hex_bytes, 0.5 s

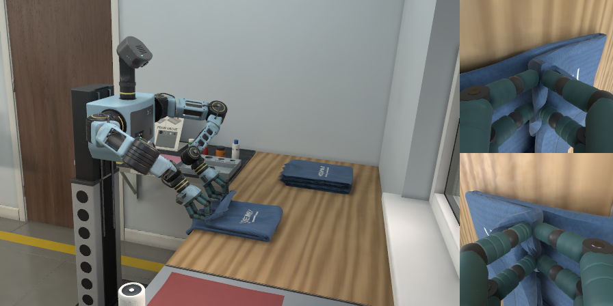R -54 727 1527, 67 71 -20, -68 70 21, 0, tips 19 -11 129, 19 6 128, -19 7 129, -19 -6 129. L 8 725 1730, 67 71 -21, 68 -70 -21, 0, tips 18 11 129, 19 -5 128, -19 -8 129, -19 7 129. Base. Camera 779, 1 30 96, 100 -5 0

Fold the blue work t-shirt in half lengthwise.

7FF8108018148047FCFFF8008008008008008008008008008008008008047FA807800800800FFF800800800800800800800800800800800800800800800
